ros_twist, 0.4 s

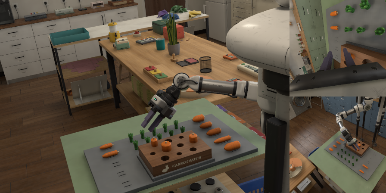R 770 131 145, 13 72 -68, 10 -69 -72, 35. Base. Camera -287 671 784, 82 -42 -39, -50 -86 -12

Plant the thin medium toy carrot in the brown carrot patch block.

twist: {linear: {x: 0.130, y: 0.159, z: -0.003}, angular: {x: -0.42, y: -1.32, z: 1.41}}
gripper: {position: 0.035}
cmd_vel: {linear: {x: 0.000, y: 0.000}, angular: {z: 0.000}}
